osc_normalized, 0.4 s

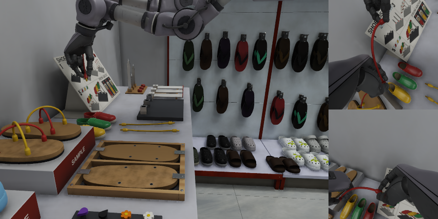R 715 24 305, -19 48 -85, 98 14 -14, 1, tips 17 35 125, 21 56 126, 5 45 63, -12 43 56, -28 40 51. L 652 165 227, -21 17 -96, -91 32 26, 6, tips 16 -37 123, 21 -56 124, 5 -59 125, -11 -40 65, -27 -37 59. Base. Camera 239 944 390, 16 -93 -34, -99 -17 0

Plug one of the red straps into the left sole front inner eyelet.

[0.000, 0.000, 0.000, 0.000, 0.000, 0.000, 1.00, 0.000, 0.000, 0.000, 0.000, 0.000, 0.000, 0.000, 0.000, 0.000, 0.000, 0.000, 0.000, 0.000, 0.000, 0.000, 0.000, 0.000, 0.000, 0.000, 0.000, 0.000, 1.00, 0.020, -0.154, -0.062, -0.007, 0.083, -0.033, 0.000, 0.073, -0.037, 0.000, 0.005, -0.025, 0.001, -0.003, -0.023, 0.000, 0.000, 0.000]
